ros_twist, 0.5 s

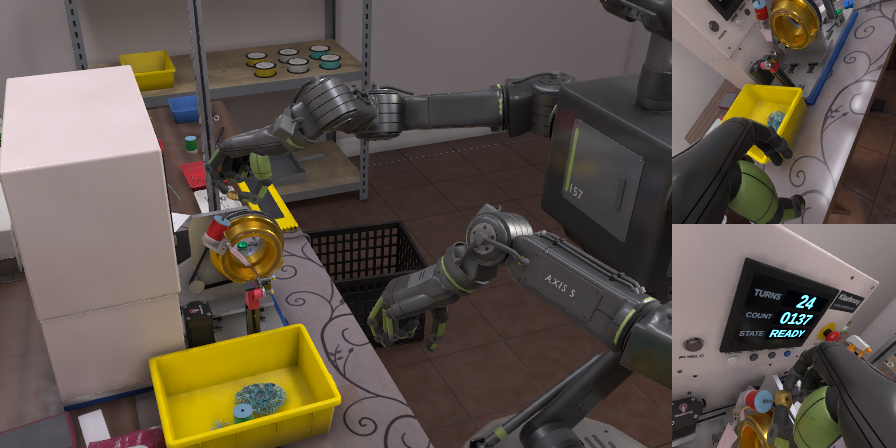R 643 -189 258, 31 1 -95, 69 -69 22, 9, tips 17 30 107, 18 63 108, 6 44 67, -10 41 60, -21 40 54. L 459 91 142, -1 0 -100, -81 58 0, 42, tips 15 -19 125, 24 -76 126, 6 -76 126, -10 -40 66, -21 -39 60. Camera 826 804 811, -29 -81 -52, -94 34 0

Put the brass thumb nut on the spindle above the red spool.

right_twist: {linear: {x: 0.011, y: 0.002, z: -0.025}, angular: {x: 0.02, y: 0.03, z: 0.01}}
right_gripper: {position: 0.005}
right_thumb: {thumb_x: 0.000, thumb_y: 0.000, thumb_z: 0.000}
right_index: {index_x: 0.000, index_y: 0.000, index_z: 0.000}
right_middle: {middle_x: 0.000, middle_y: 0.000, middle_z: 0.000}
right_ring: {ring_x: 0.000, ring_y: 0.000, ring_z: 0.000}
right_little: {little_x: 0.000, little_y: 0.000, little_z: 0.000}
left_twist: {linear: {x: 0.000, y: 0.000, z: 0.000}, angular: {x: 0.00, y: 0.00, z: 0.00}}
left_gripper: {position: 0.042}
left_thumb: {thumb_x: 0.000, thumb_y: 0.000, thumb_z: 0.000}
left_index: {index_x: 0.000, index_y: 0.000, index_z: 0.000}
left_middle: {middle_x: 0.000, middle_y: 0.000, middle_z: 0.000}
left_ring: {ring_x: 0.000, ring_y: 0.000, ring_z: 0.000}
left_little: {little_x: 0.000, little_y: 0.000, little_z: 0.000}
